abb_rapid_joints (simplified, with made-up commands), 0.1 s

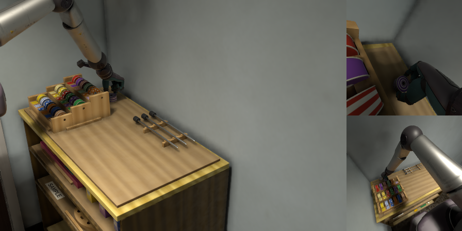R joints -8 73 14 74 21 -1 -43, 658 229 33, 0 0 -100, 86 50 0, 27, tips 15 17 124, 15 74 126, 7 44 71, -10 40 63, -21 39 57. Torso joints 720. Base. Camera -114 -1224 784, 54 70 -46, 79 -61 0
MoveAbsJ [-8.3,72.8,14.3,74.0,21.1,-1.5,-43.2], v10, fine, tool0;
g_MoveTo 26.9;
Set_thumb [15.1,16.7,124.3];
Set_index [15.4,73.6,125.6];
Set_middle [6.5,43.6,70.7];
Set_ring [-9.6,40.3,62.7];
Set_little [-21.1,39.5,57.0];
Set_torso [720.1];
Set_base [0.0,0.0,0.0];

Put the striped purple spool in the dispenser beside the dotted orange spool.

MoveAbsJ [-8.2,69.8,13.4,76.0,21.7,-0.6,-42.4], v150, fine, tool0;
g_MoveTo 12.1;
Set_thumb [15.7,24.3,123.5];
Set_index [16.1,67.2,124.7];
Set_middle [6.5,43.5,68.4];
Set_ring [-9.6,40.4,60.0];
Set_little [-20.6,39.5,55.1];
Set_base [0.0,-0.1,0.0];
